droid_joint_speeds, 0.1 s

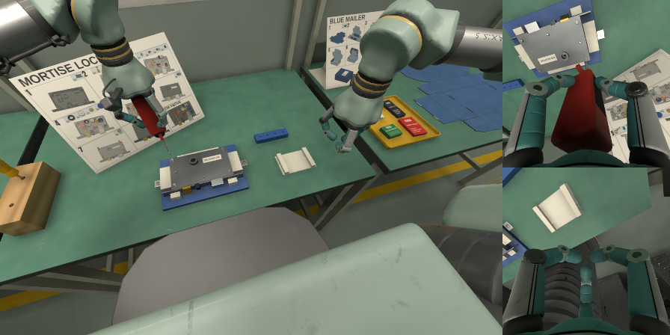R joints 116 71 -106 131 -114 111 -7, 347 -329 169, 0 0 -100, -86 -50 0, 15, tips 0 -15 132, 14 8 132, -13 8 133. L joints 100 25 -86 90 -124 122 128, 525 108 205, 1 0 -100, -26 97 0, 39, tips 0 23 145, 24 -14 146, -27 -15 146. Torso joints 313. Base. Camera 95 -22 536, 54 -17 -82, -29 -96 0

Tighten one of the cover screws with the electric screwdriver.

[0.00, 0.00, 0.00, 0.00, 0.00, 0.00, 0.00, 0.89, 0.000, 0.000, 0.000, 0.000, 0.000, 0.000, 0.000, 0.000, 0.000, -0.01, 0.02, 0.00, 0.01, 0.00, -0.01, 0.00, 0.83, 0.000, 0.000, 0.000, 0.000, 0.000, 0.000, 0.000, 0.000, 0.000, 0.000, 0.000, 0.000, 0.00]
